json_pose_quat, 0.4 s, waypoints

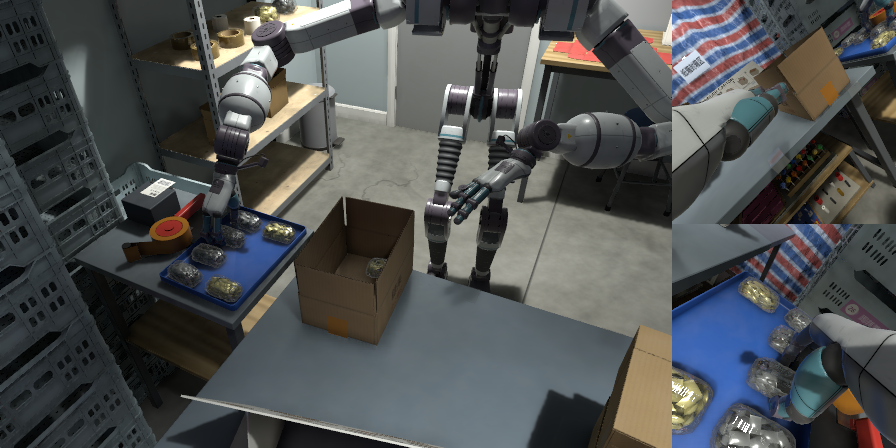R 719 -626 33, 0 0 -100, 98 -18 0, 46, tips 22 25 153, 30 91 155, 6 92 154. L 590 49 100, 32 -15 -94, -78 52 -35, 35, tips 72 -128 92, 38 -177 120, 6 -189 126. Base. Camera 1673 34 913, -74 -26 -62, -29 96 -5
{"right": {"position": [0.719, -0.626, 0.033], "rotation": [0.002, 0.769, 0.640, -0.001], "gripper": 0.046, "thumb": [0.022, 0.025, 0.153], "index": [0.030, 0.091, 0.155], "middle": [0.006, 0.092, 0.154]}, "left": {"position": [0.590, 0.049, 0.100], "rotation": [0.107, -0.470, 0.864, -0.144], "gripper": 0.035, "thumb": [0.072, -0.128, 0.092], "index": [0.038, -0.177, 0.120], "middle": [0.006, -0.189, 0.126]}, "base": [0.000, 0.000, 0.000]}

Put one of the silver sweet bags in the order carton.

{"right": {"position": [0.719, -0.626, 0.049], "rotation": [0.001, 0.772, 0.636, -0.001], "gripper": 0.026, "thumb": [0.023, 0.038, 0.151], "index": [0.030, 0.080, 0.153], "middle": [0.006, 0.086, 0.153]}, "left": {"position": [0.590, 0.051, 0.100]}}
